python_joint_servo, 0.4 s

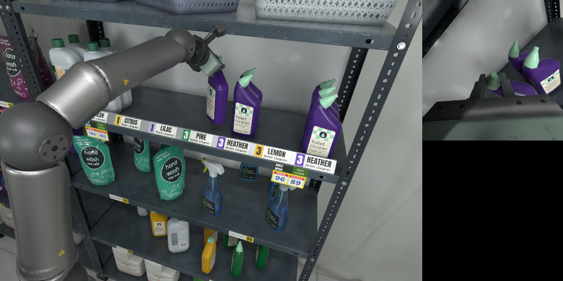R joints 83 6 72 83 -1 28 31, 633 -156 1007, 91 -15 -39, -36 -76 -54, 29. Torso joints 556. Base. Camera -143 -398 1240, 80 26 -54, 33 -94 3
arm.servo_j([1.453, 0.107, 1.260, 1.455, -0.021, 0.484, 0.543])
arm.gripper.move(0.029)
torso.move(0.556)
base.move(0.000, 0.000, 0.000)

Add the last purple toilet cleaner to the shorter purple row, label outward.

arm.servo_j([1.766, 0.300, 1.610, 1.456, 0.241, 0.592, 0.046])
arm.gripper.move(0.000)
